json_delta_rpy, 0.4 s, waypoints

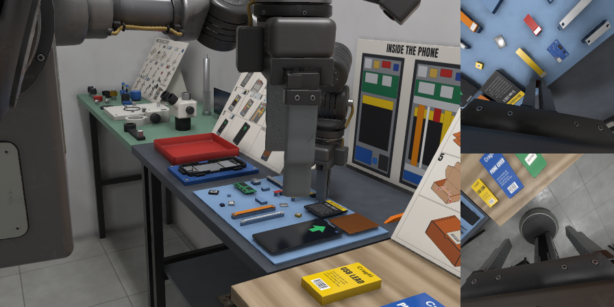R 318 -161 1061, 0 0 -100, -31 -95 0, 110. L 655 291 800, 0 0 -100, 77 64 0, 8. Base. Camera 135 -508 1188, 34 89 -30, 94 -35 1

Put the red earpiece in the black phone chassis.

{"right": {"position": {"x": -0.2, "y": 0.1, "z": 0.1}}, "left": {"position": {"x": -29.3, "y": 8.7, "z": 21.5}, "grip": 0.07}, "base": {"forward": 0.2, "left": 0.0, "turn_left": 0.0}}
